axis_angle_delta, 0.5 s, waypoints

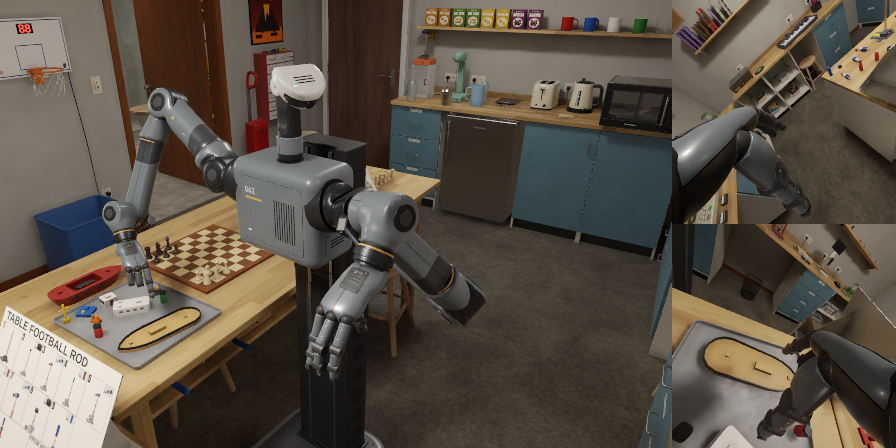R 282 -393 134, 1 -2 -100, 34 94 -1, 71, tips 17 -13 122, 29 106 124, 6 43 75, -13 40 66. L 418 440 404, 0 0 -100, -100 0 0, 96, tips 17 13 122, 29 -106 123, 6 -107 125, -18 -107 121. Base. Camera 938 838 914, -72 -56 -42, -62 79 0

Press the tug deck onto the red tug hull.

right position: -0.5 7.2 -5.7; rotation: 0.02 0.01 1.00 15.4; gripper: 7.1; thumb: 0.0 0.0 0.0; index: 0.0 0.0 0.0; middle: 0.0 0.0 -0.1; ring: 0.0 0.0 -0.1
left position: 0.0 0.0 0.0
base: 0.0 0.0 0.0
